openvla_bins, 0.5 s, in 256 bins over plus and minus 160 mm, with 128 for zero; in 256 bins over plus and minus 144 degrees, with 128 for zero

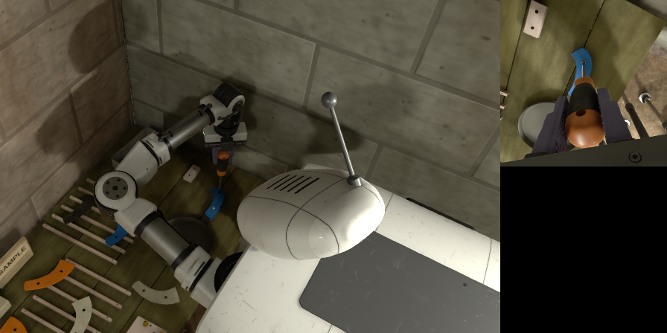R -78 -22 1401, -11 65 75, 98 -7 20, 30. Base. Camera 1237, 9 -65 -76

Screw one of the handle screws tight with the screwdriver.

128 125 124 129 121 120 49 128 128 128
